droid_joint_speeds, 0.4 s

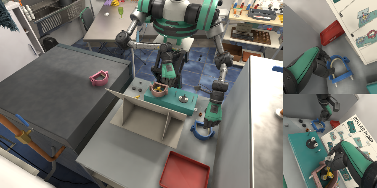R joints 61 14 -75 104 35 -78 48, 416 119 152, 0 -2 -100, 83 56 -1, 5, tips 16 32 124, 16 60 126, 7 44 67, -10 41 60, -21 40 54. L joints 23 35 -7 87 29 -68 11, 564 376 84, 1 0 -100, -99 -11 -1, 13, tips 15 -27 124, 15 -67 125, 6 -43 74, -9 -40 66, -22 -39 59. Torso joints 366. Base. Camera 1126 275 834, -61 -30 -73, -42 91 -2

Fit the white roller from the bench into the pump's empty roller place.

[0.10, -0.36, -0.09, -0.44, 0.32, 0.35, -0.61, 1.00, 0.000, 0.000, 0.000, 0.000, 0.000, 0.000, 0.000, 0.000, 0.000, 0.000, 0.000, 0.000, 0.000, 0.000, 0.000, 0.00, 0.00, 0.00, 0.00, 0.00, 0.00, 0.00, 0.87, 0.000, 0.000, 0.000, 0.000, 0.000, 0.000, 0.000, 0.000, 0.000, 0.000, 0.000, 0.000, 0.000, 0.000, 0.000, -0.001, 0.000, 0.000, 0.000]
